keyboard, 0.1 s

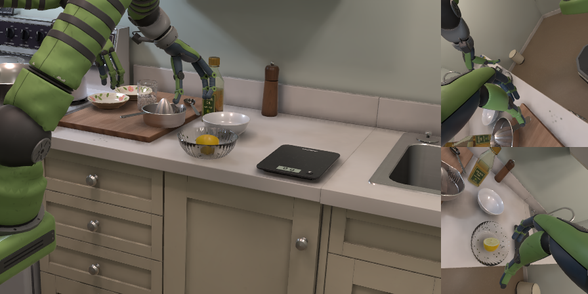R -60 431 1719, 22 94 -26, 76 0 65, 86, tips 15 -10 143, 23 91 144, 6 91 144. L -295 432 1860, 20 96 18, -67 0 74, 40, tips 15 -13 147, 23 -68 144, 6 -68 144. Camera 605, 1 31 95, 100 -4 0

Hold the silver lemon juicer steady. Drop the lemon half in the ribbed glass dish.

L> a1
